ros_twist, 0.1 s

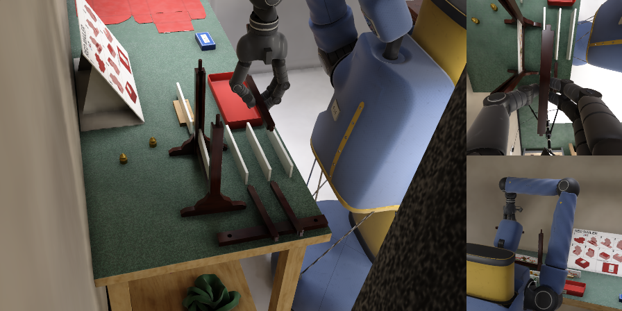R 499 188 319, -4 2 -100, -100 0 4, 12, tips 0 -18 176, 15 16 177, -15 16 178. Base. Camera 830 1099 1010, -22 -71 -67, -97 24 6

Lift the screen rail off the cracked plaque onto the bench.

twist: {linear: {x: -0.171, y: 0.116, z: -0.117}, angular: {x: 0.07, y: 0.01, z: 0.05}}
gripper: {position: 0.000}
thumb: {thumb_x: 0.000, thumb_y: 0.000, thumb_z: 0.000}
index: {index_x: 0.000, index_y: 0.000, index_z: 0.000}
middle: {middle_x: 0.000, middle_y: 0.000, middle_z: 0.000}
cmd_vel: {linear: {x: 0.000, y: 0.000}, angular: {z: 0.00}}
